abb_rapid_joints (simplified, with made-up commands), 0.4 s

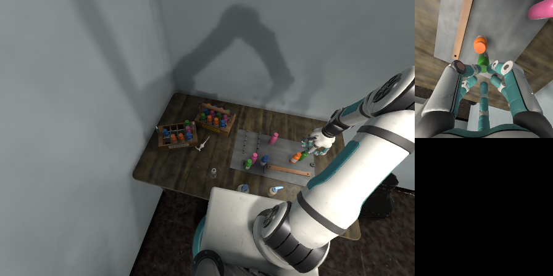R joints 28 40 105 0 35 3, 519 -249 142, 0 0 -100, 85 -52 0, 28, tips 0 -22 146, 21 -7 146, 13 18 147, -13 18 146, -21 -7 147. Torso joints 742. Base. Camera 9 199 923, 51 10 -86, 20 -98 0
MoveAbsJ [28.4,40.1,105.0,-0.2,34.5,3.2], v10, fine, tool0;
g_MoveTo 28.2;
Set_thumb [0.0,-22.0,146.3];
Set_index [21.3,-6.6,146.2];
Set_middle [13.0,18.5,146.7];
Set_ring [-12.7,17.6,146.5];
Set_little [-21.4,-7.0,146.7];
Set_torso [742.3];
Set_base [0.0,0.0,0.0];

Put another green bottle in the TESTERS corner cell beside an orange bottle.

MoveAbsJ [28.6,42.5,104.4,-0.2,32.8,2.0], v50, fine, tool0;
Set_thumb [0.0,-21.8,146.3];
Set_index [20.6,-6.7,146.1];
Set_middle [13.0,18.6,146.6];
Set_ring [-12.8,17.7,146.6];
Set_little [-20.6,-7.0,146.6];
Set_base [0.0,-0.1,0.0];
